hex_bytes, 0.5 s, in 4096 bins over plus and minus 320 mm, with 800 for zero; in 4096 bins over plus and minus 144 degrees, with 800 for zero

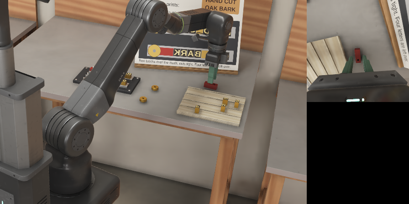R 289 908 1710, 0 100 0, 39 0 92, 29. Camera 1800, 4 52 86, 100 -7 0

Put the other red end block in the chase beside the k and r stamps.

80B803803800800800BDA
